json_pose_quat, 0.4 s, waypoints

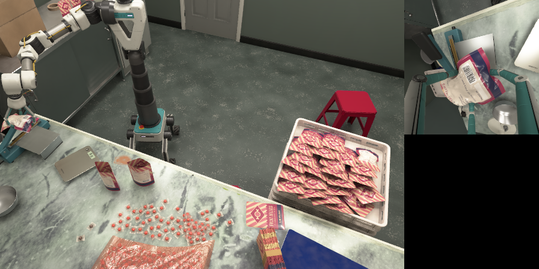R 635 -504 251, -1 -30 -95, 89 44 -15, 80, tips 0 -46 200, 41 24 199, -39 23 200. Base. Camera 1646 517 1349, -66 -3 -75, -4 100 0
{"arm": {"position": [0.635, -0.504, 0.251], "rotation": [0.073, 0.512, 0.845, -0.134], "gripper": 0.080, "thumb": [0.000, -0.046, 0.200], "index": [0.041, 0.024, 0.199], "middle": [-0.039, 0.023, 0.200]}, "base": [0.000, 0.000, 0.000]}

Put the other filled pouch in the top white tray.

{"arm": {"position": [0.635, -0.502, 0.252], "rotation": [0.074, 0.512, 0.845, -0.136], "gripper": 0.065, "thumb": [0.000, -0.043, 0.199], "index": [0.039, 0.023, 0.199], "middle": [-0.037, 0.021, 0.199]}, "base": [0.005, 0.042, 0.044]}
